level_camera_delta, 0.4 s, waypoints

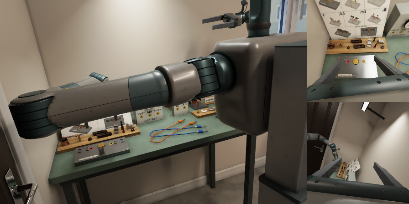R 319 -16 1243, -99 7 -15, -16 -28 95, 128. L -293 380 911, -22 84 50, 91 0 41, 128. Base. Camera 546, -3 32 95, 99 10 0

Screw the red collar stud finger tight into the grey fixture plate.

R501499498500500500500 L501499499500500500500 B508502495
